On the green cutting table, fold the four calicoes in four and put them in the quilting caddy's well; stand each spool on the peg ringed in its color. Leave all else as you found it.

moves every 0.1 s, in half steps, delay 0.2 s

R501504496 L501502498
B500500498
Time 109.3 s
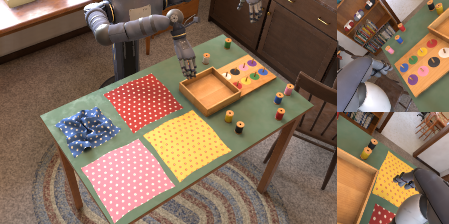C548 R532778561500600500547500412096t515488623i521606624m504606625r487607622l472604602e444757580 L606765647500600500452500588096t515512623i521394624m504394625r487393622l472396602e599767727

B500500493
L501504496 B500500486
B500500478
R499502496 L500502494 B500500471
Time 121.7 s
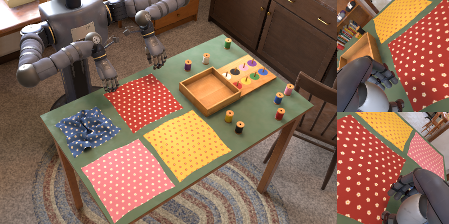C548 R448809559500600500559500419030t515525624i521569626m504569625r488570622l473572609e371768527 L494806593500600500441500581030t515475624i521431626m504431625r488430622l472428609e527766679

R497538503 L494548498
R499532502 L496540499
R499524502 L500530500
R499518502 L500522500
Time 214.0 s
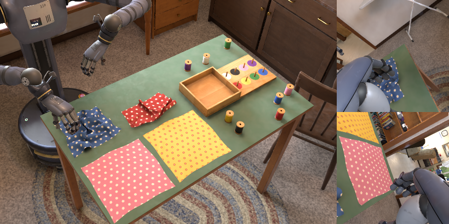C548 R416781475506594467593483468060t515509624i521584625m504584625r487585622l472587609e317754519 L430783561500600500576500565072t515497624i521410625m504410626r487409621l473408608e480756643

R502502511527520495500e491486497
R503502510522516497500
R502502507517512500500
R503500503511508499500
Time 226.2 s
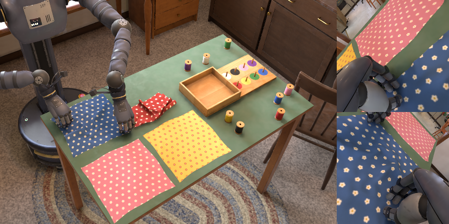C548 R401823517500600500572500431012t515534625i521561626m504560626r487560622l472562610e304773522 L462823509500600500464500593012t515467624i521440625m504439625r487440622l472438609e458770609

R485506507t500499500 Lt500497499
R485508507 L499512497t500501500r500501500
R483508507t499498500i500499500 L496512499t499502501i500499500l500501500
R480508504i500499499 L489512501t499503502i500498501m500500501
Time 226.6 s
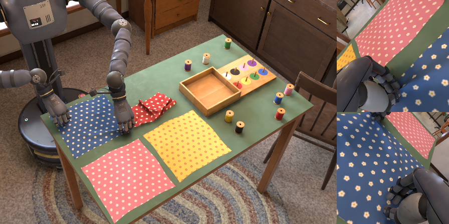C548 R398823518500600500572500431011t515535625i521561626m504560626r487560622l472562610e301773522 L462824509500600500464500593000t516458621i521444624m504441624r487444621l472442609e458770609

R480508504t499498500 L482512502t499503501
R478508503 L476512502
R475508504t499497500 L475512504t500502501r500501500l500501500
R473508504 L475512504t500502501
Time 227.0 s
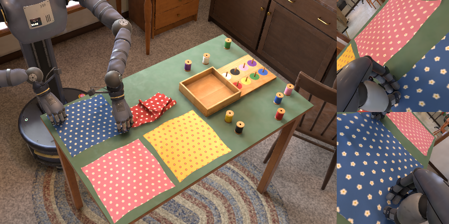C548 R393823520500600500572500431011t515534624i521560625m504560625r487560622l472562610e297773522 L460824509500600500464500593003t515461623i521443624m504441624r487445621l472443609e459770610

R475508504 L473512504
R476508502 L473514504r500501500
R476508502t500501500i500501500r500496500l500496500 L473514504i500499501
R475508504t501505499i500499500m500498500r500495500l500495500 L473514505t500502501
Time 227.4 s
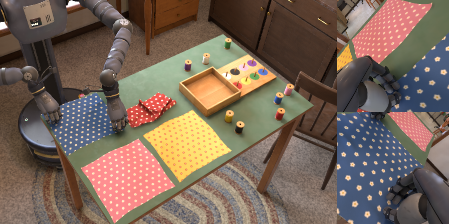C548 R388823522500600500572500431012t515533624i521560625m504560625r487560622l472562610e291772523 L454824511501600500464500593005t515462624i521443625m504441625r487446621l472444609e460771611

R475508504t501509498i500496499m500497499 L473514505
R475508504t501508498 L475514504l500501500
R478508503t500504499r500499500l501498500 L477514505m500501500r500501500
R482508502t500499500i500500501r500499500 L480514504
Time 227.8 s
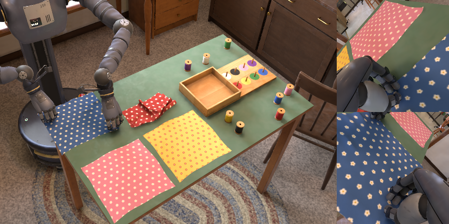C548 R382824523500600500572500431006t516537623i521559625m504558625r487556622l472558610e286772525 L449823512501600500464501593006t514463624i520443625m504441625r487446621l472444609e460771611

R487508500t499496501 L484514503
R492508499i500501501m500500501r500499500 Lt501501500l500501500
Rt500497501i500501500r500499500
Rt500498501l500499500
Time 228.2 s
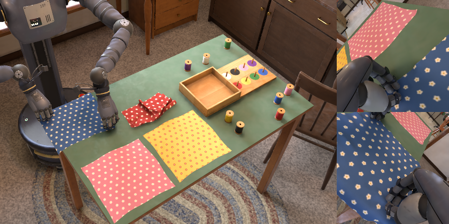C548 R379824524500600500572499431002t516540622i521557625m504557624r487555622l473556610e282771526 L445823513501600500463500593005t514463624i520443625m504442625r487447621l472445609e460772611

Rt500498501r500499500
hold
hold
hold
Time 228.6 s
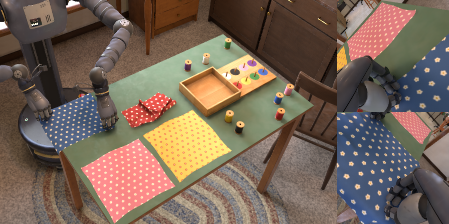C548 R378824524500600500572500431005t515537624i521558625m504557625r487554622l473555610e281771526 L444823514500600500464500593006t515463624i520443625m504442625r487447621l472446609e460772611

hold
hold
hold
hold
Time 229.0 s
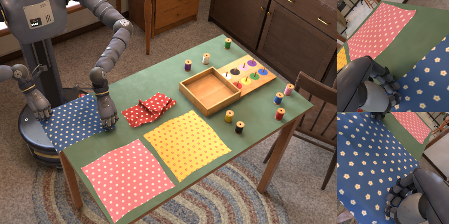C548 R378824524500600500572500431005t515537624i521558625m504557625r487553622l473555610e281771526 L444823514500600500464500593006t515463624i520443625m504442625r487447621l472446609e460772612

hold
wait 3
R501506496 L498504499494500498500
R501502496t500498501i500501501r500502500l500502500 L497496501487498494500r500498500l500498500
R501500496m500502501r500505500l500505500 L496486505482498492500t500501500r500495500l500495500
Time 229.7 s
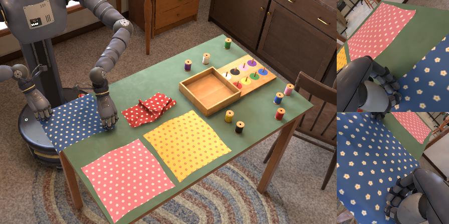C548 R378824524500600500572500431005t515537624i521558625m504557625r487553622l473555610e281771526 L444823514501600499464501593006t515463624i520443625m504442625r487447621l472446609e460772612

R501498498m500502500r500506500 L495478509482498492500r500494500l500494500
R501496498498500499500t500499500l500504500 L490476518482498492500
R500494500495500496500t500497500i500503500m500504500r500505500l500505500 L488476523482498492500t500505500i500495500m500495500r500494500l500493500
R499494504491500490500t500488500i500511500m500512500r500508500l500509500 L483478530484500492500t500513500i500487500m500487500r500488500l501490500
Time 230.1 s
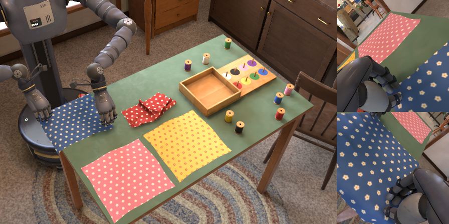C548 R377823524500600500572500431009t515535625i521559626m504558626r487558622l473559610e281771526 L443820515506599488463513592007t515464624i521442625m504442625r487443621l472442609e464773616

R495496509487500487500t500481500i500519500m500515500r500513500l499517500 L479478537484500492500t500521500i500481500m500484500r500483500l500481500
R490498509486502485500t500475500i500524500m500524500r500525500l498524500 L474478544482498492500t500525500i500479500m500475500r500479501l498476500e525500538
R490498511484502484500t500479500i500521500r500522500l499522499 L474482546482498492500t500521501i500480500m500481501r501484501l499479499
R490500511484500484500m500515500r500516500l501513498 L473486548484498492500t500513500m500486500r500486500l501488498
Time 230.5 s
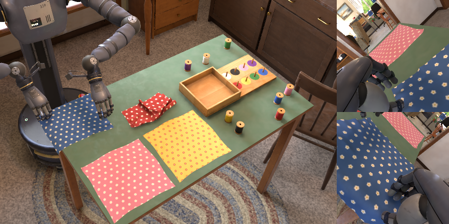C548 R377821525507599493572490431037t515521625i521574626m504572625r487570622l472574610e278771527 L439813522513595473463530588038t515480624i521426626m504428625r487427622l472425610e468774623

R490500511486500487500l502505498 L471490547483498494500
R490502511486500487500l501502499 L470492549481498494500r500495499
R489504513486500485500 L472496550482498492500e508516526
R489504513486500485500 L472498550484498492500e506514521
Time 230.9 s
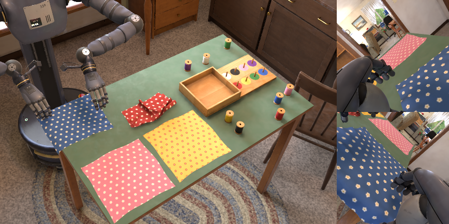C548 R375820528518597481569474433071t515504625i521590626m504590625r487590622l473592608e272773530 L432809532519590461464544583071t515496624i521410626m504410625r487410622l472408608e471777629

R489506513484502484500 L470500549484498492500e500522519
R489508513484502486500 L470504549482498492500e496526518
R491508514486500487500 L470506551482498492500e495528515
R492510512486500485500 L470508551484498492500e492530512
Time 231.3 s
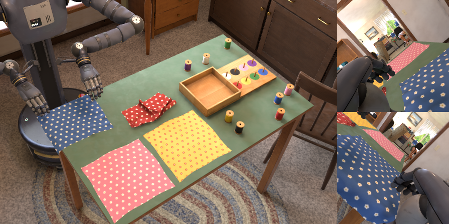C548 R372820530529591470565459436072t515503625i521590626m504591625r487590622l472592608e267776534 L426808543525582449466557575072t515497624i521410626m504410625r488409621l473408608e472781634

R490512511484500484500 L470512549484498490500e490534511
R490512511484500484500 L470516549482498490500e486536510
R490514511486500487500 L470518549482498492500e484538509
R492514510486502487500 L471522547482498492500e483542511
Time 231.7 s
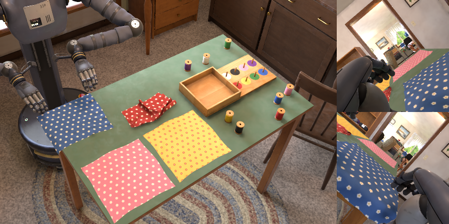C548 R370821533539583461560445442072t515503625i521590626m504591625r487590622l472592608e263778537 L420808554531573439469568566072t515497624i521410626m504410625r488409621l473408608e470787637

R492516510484502484500 L472526545482500492500
R492518510484500484500 L472532543482500492500e471558528
R492520510486500487500 L475536542482498492500e465570545
R494522511486500487500 L478544539484498492500e462568550
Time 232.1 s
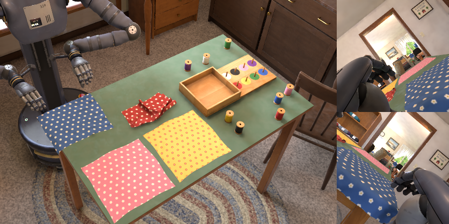C548 R368823535547574452552432448072t515503625i521590626m504591625r487590622l472592608e261782541 L413812564536562430474579556072t515497624i521410626m504410625r488409621l473408608e467795640

R495524509484500484500 L483550532482498492500e464558551
R498524506484500484500 L488556521482498492500e464550545
R499526504486502487500 L492558512482498492500e468538531
R500524500486502487500 L500554500482498492500e476524513
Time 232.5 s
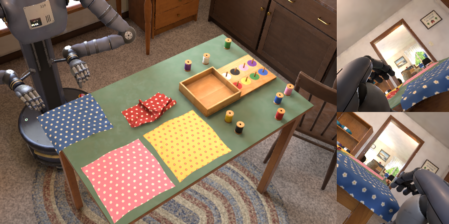C548 R367826537555562444544421457072t515503625i521590626m504591625r487590622l472592608e261787543 L409820572540549423478587544072t515497624i521410626m504410625r488409621l473408608e460808650

R503520499486500485500 L507546492484500492500
R505520498484500484500 L512534485489500494500
R504518495484500486500 L513526481494500498500
R506516496486500487500 L513516481
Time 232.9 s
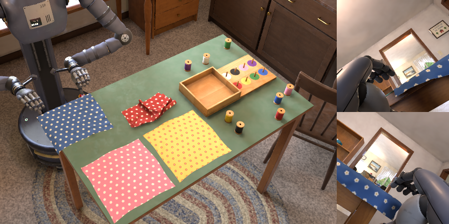C548 R367830538561549438534413465072t515503625i521590626m504591625r487590622l472592608e264793545 L409830572544537418483593533072t515497624i521410626m504410625r488409621l473408608e455813653

R506514496487500487500e514518503 L512508485
R503510497492500491500
L504504495
hold
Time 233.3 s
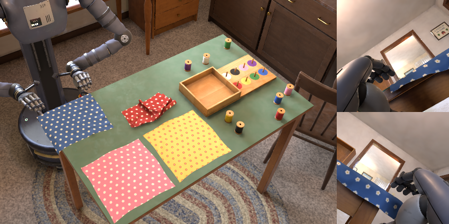C548 R368832537565536433525407475072t515503625i521590626m504591625r487590622l472592608e267798546 L411832569544535417483594531072t515497624i521410626m504410625r488409621l473408608e454814652

hold
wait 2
L500502500
hold
L500504500
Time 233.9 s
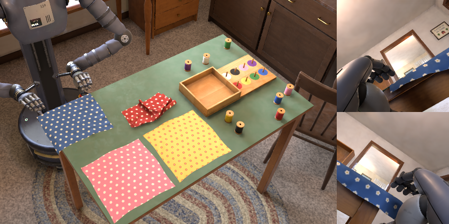C548 R368832537565535433525406475072t515503625i521590626m504591625r487590622l472592608e268798546 L412832569544535417483594531072t515497624i521410626m504410625r488409621l473408608e455814652

hold
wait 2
R509504486498502499500 L504504482499498497500
R517504476 L505504468
R520504471499500497500 L510502463498500499500
